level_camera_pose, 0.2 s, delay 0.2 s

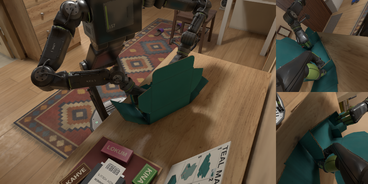R 8 714 667, 18 85 -50, 82 16 56, 0, tips 16 41 124, 23 54 125, 7 51 124, -10 43 56, -22 42 51. L 174 687 861, 16 98 -15, 82 -4 57, 0, tips 15 -39 125, 24 -55 126, 6 -53 125, -10 -40 66, -22 -39 59. Base. Camera 752, -2 67 75, 100 3 0
R502678417518585450582516556000t500500500i500500500m500500500r500500500l500500500 L543672465516598485582496557000t500500500i500500500m500500500r500500500l500500500 B500500500

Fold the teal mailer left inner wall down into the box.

R502680417517585449581517556000t502532483i498485493m499491496r500500499 L543673462511599492582495557000t504467482i495518491m499513492r500500496l501499496
